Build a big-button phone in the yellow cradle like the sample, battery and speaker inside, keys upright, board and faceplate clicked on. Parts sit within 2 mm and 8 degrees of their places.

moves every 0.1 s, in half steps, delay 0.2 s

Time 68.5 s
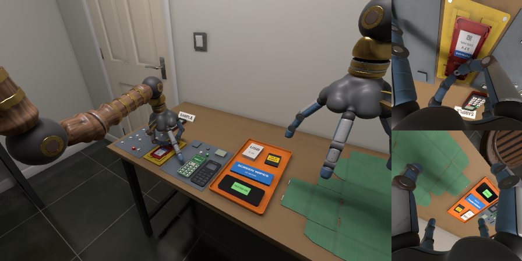C532 R586576354500600500421500561195t500390679i609500679m500609679r391500679e606476255 L466631440513599506410514458013t500517663i644500659m500485663r359500661e411557342

hold
L498502499
L500506500
L500506500501500498500
L497504500
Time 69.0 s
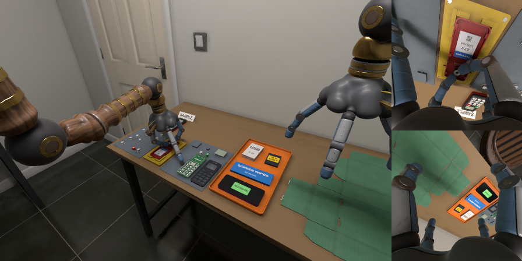C532 R586576354500600500421500562195t500390679i609500679m500609679r391500679e606476255 L465632440514599506411515458013t500517663i644500659m500485663r359500661e410557342

L494502498
L493500495499500502500
L497502498495500511500
L500502500492500519500
L500502503492500519500
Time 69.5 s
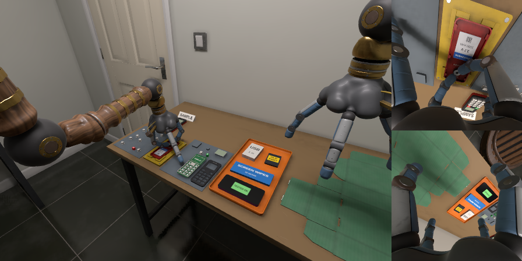C532 R586576354500600500421500562195t500390679i609500679m500609679r391500679e606476255 L465633440514599507411515458013t500517663i644500659m500484663r359500661e410557341

L500502500494500513500
L500500500497500508500m500500499r499500499
L498498499t500502500i501500499m500498500r497500497
Li502500498m500496500r496500496
Lr496500497
